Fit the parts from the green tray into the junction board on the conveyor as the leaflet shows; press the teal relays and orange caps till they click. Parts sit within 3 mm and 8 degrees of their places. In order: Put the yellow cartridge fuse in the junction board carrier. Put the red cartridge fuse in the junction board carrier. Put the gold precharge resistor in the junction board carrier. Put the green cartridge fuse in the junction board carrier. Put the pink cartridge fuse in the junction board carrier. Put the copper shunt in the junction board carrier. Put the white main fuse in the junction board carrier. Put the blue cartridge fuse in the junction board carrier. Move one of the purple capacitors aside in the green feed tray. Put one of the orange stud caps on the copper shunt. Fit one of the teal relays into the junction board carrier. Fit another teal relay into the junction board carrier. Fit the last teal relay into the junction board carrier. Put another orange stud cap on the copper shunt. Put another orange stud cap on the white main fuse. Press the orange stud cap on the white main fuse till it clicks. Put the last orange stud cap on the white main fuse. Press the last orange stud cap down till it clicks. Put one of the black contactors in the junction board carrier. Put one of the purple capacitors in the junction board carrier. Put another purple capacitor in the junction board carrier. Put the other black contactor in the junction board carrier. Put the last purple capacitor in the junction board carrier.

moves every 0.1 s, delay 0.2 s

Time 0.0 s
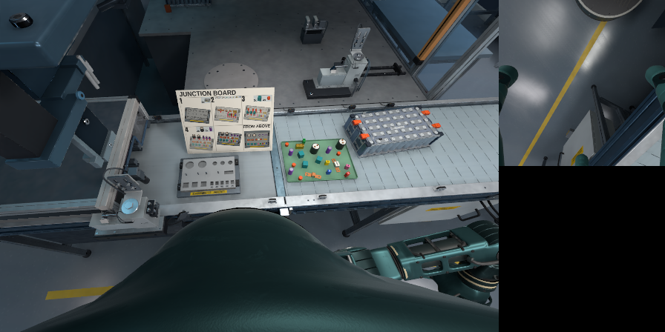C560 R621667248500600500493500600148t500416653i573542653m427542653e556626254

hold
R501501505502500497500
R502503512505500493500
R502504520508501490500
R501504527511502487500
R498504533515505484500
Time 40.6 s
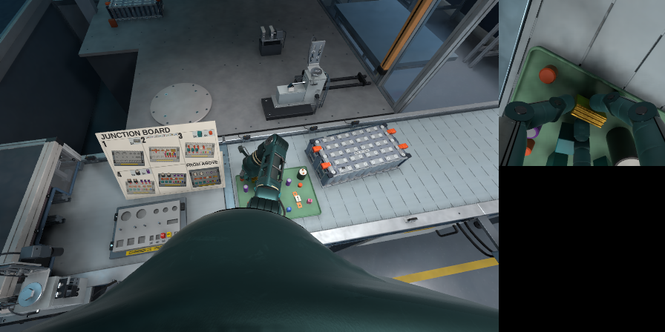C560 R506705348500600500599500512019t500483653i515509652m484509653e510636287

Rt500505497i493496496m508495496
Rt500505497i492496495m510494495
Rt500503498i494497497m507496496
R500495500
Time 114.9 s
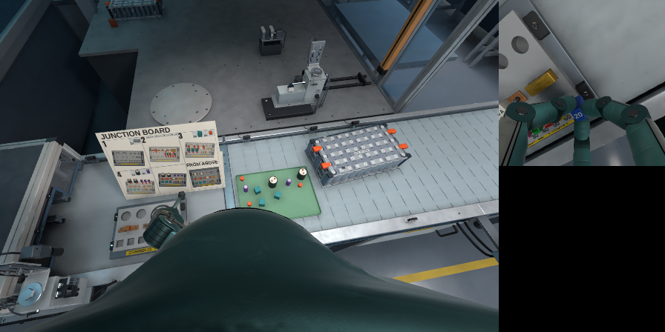C560 R434694290501600500562500422012t500483652i508505649m486508652e501648243

R499507499i499501500m508494496
Ri498500500m508494496
Ri498500499m508494496
hold
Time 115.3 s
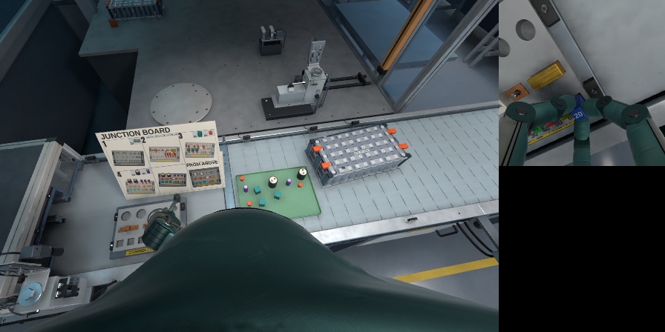C560 R433696290500600500563500423012t500483652i508505650m486508652e500648243

Rt500506498i497500499m509494496
R500501501t500506497i498500499m509494495
Ri498500499m509494495
R500501501i498500499m509494495
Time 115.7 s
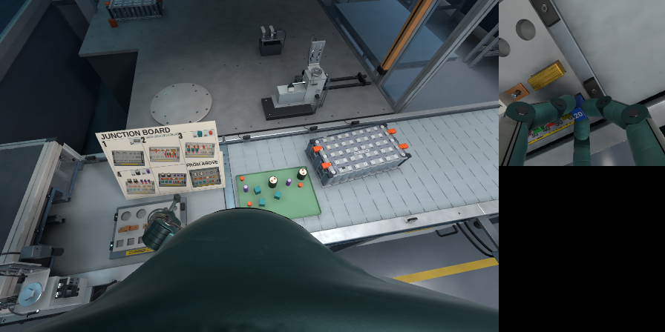C560 R433696290500600500563500423012t500483652i508505650m486508652e500648243

R500502500t500507497i497500499m509494495
hold
R500502499i497500499m509493495
R500502500i497500499m509493495
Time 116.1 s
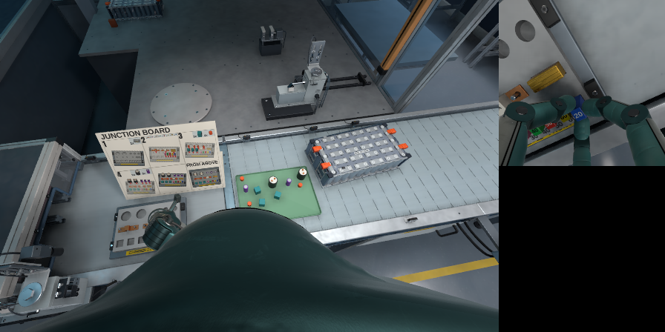C560 R433697290500600500563500423012t500483652i508505650m486508652e500648243

R500503500i497500499m509493495
R500505500i497500499m509493495
R500506500i497500499m509493495
R500505500i497500499m509493495
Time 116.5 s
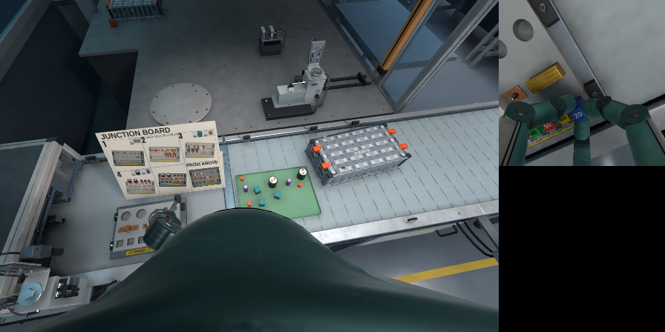C560 R433699290500600500563500423012t500483652i508505650m486508652e501648243

R500504500i497500499m509493495
Ri497500499m509493495
Ri497500498m509493495
Rt499508497i496499498m510493495
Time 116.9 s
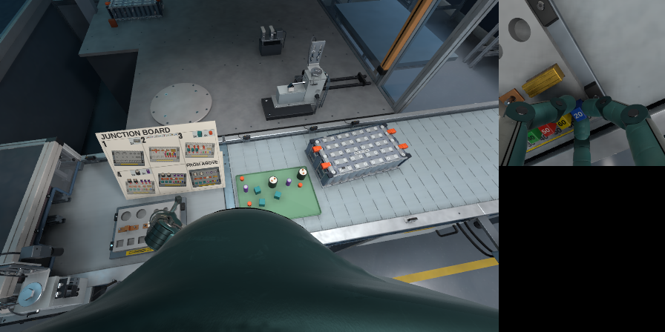C560 R433700290500600500563500423012t500483652i508505650m486508652e501648243

Ri495499497m510492494
Rt500506498i497499499m508494496
Rt500502499i499500500m503498499
R500501500500499500500t500499500i501500500m499500500
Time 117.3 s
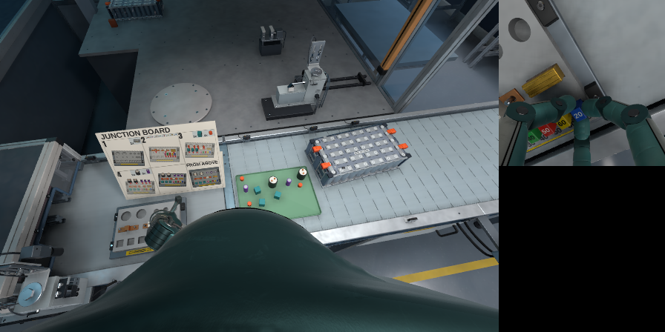C560 R433700290500600500563500423011t500483652i508504649m486508652e501648243

Rt500499500i501501500m499501500
Rt500498500i502501500m498501500
R500500500t500498500i503502500m498501500
R500498500t500495500i504502500m497502500
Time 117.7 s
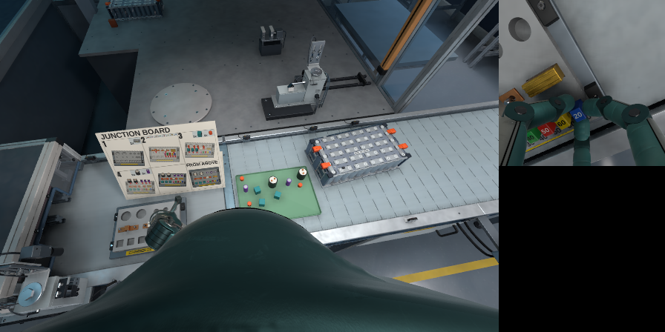C560 R433700290500600500564500423015t500481652i509505650m484509652e501648243

R501491500501505501500
R503485501502512503500t500498500i506503502
R508486501503527507500i506504502
R511489502504542510500i506503502m499501500
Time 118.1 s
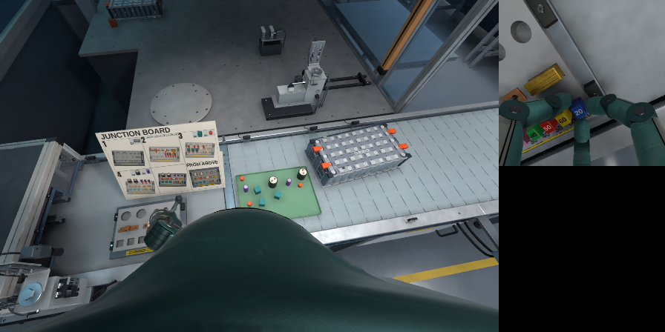C560 R433697290498600502557503418023t500477652i513508650m481511652e502648242

R512492503503549512500
R513495504502550513500i502501501
R513497504500550514500i502501501
R512499504499549516500
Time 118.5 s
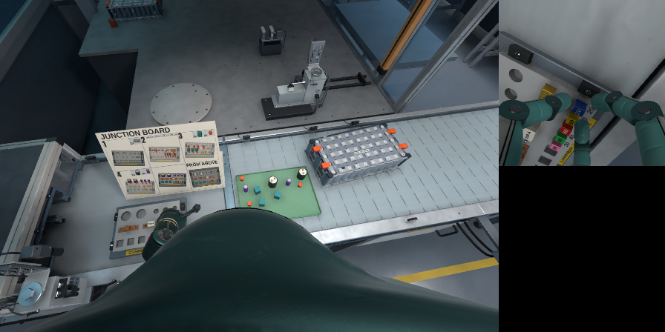C560 R438693292485598512492511401028t500477652i518511652m480511652e505648241

R512500504498548517500
R513500503497548518500
R514500503496547520500
R514500504496546522500
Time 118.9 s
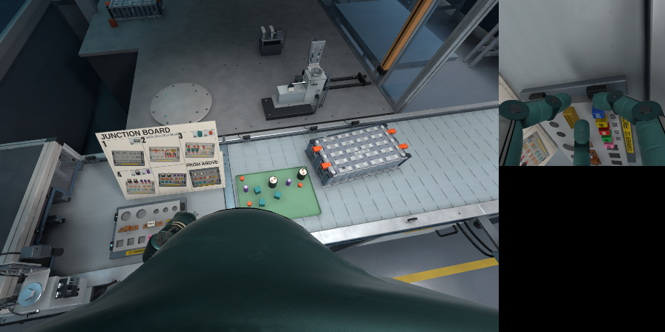C560 R444692293473593525427497432029t500477653i520511653m480511652e506648241

R514500504495545524500
R514500504494545525500
R515501505492545525500
R515501505489544525500
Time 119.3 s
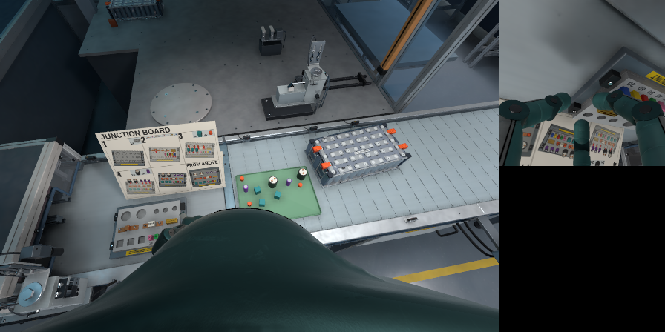C560 R450692295464584541407463494029t500477653i520511653m480511652e510647237

R515500505487543524500
R516499505485543523500
R516500505483543522500
R516500506483543522500
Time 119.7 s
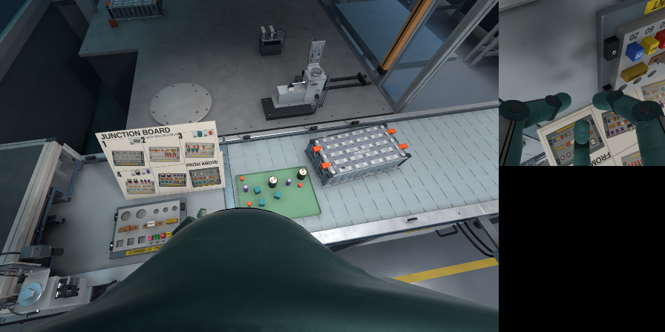C560 R456692298465579550443439556029t500477653i520511653m480511652e511647231

R516499506483543521500
R517499506482544520500
R517500506481544518500
R518500507481544516500
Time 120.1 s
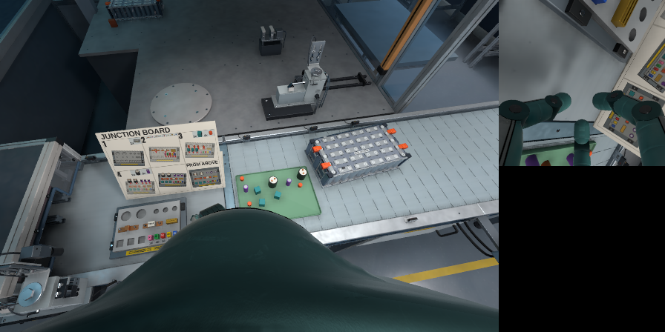C560 R464692300472582550511451587029t500477653i520511653m480511652e507646227

R518500507482546515500
R519500507482546514500
R520500507483547513500
R521499508484547511500
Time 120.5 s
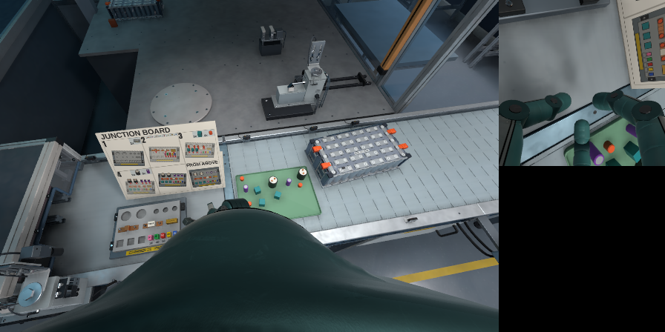C560 R472692303484590540574484565029t500477653i520511653m480511652e502646226

R522499508485548510500
R523500509485549508500
R524500509485549506500
R524500509485548505500
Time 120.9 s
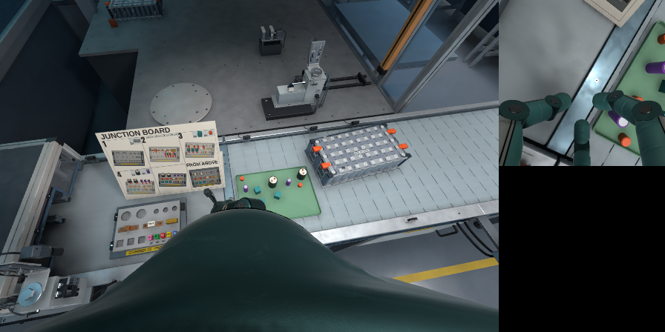C560 R482692306494596526600507500029t500477653i520511653m480511652e499646226

R524499509486544503500
R523500509488539501500
R519500507490530500500
R513500505493521500500
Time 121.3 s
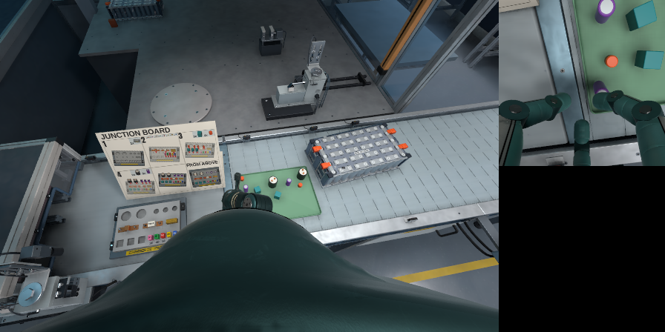C560 R493692310499600507578505437029t500477653i520511653m480511652e498647230

R507500502496511499500
hold
R500500499500500500500
hold
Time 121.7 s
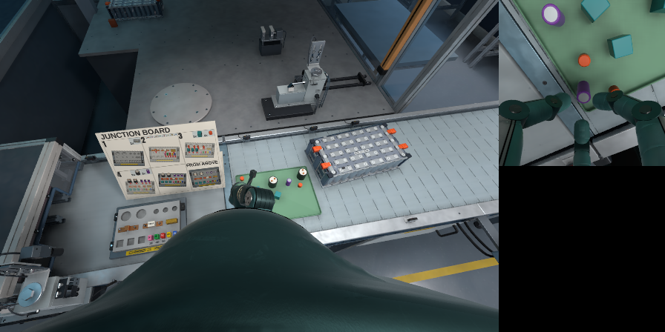C560 R497692311500600500564500423029t500477653i520511653m480511652e498648233

hold
R501507500
R501515499
R501520499
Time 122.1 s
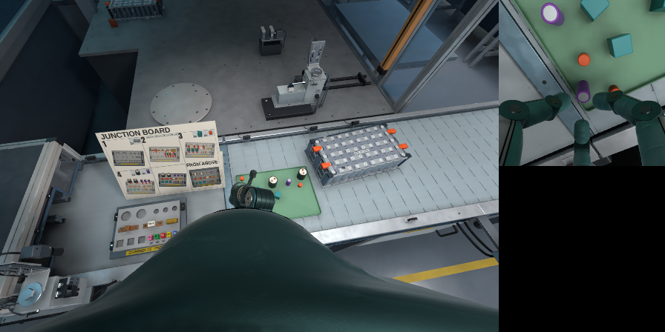C560 R497693311500600500564500423029t500477653i520511653m480511652e498648233

R501519500
R500515500
R500511500
R500506500
